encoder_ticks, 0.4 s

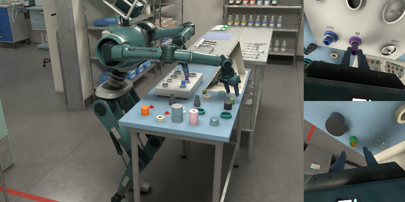R joints 92 -2 -114 34 -57 58 149, 655 17 69, 19 34 -92, -87 49 0, 52. L joints 92 47 -93 136 -105 88 -90, 355 144 112, 26 0 -97, -1 100 0, 21. Torso joints 380. Base. Camera 888 -1694 728, -36 85 -38, 93 38 -3
3092,2026,745,2438,1405,2707,3739,52,3099,2587,988,3597,855,3045,1021,21,380,0,0,2048

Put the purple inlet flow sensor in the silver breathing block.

3092,2026,745,2438,1405,2707,3739,52,3083,2586,976,3598,831,3037,1025,16,380,0,0,2048
